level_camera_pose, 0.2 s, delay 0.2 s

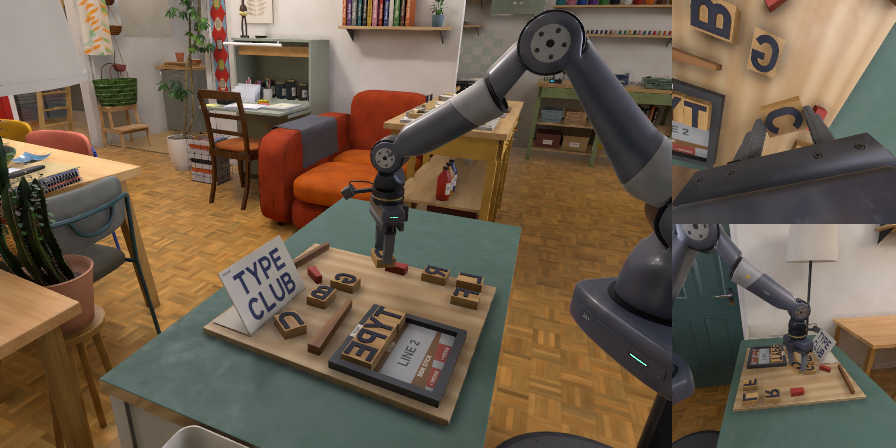R 116 443 898, 0 100 0, -17 -1 99, 55. Base. Camera 540, 1 39 92, 100 -2 0
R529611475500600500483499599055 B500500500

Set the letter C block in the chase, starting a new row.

R536610456500600500556500583045
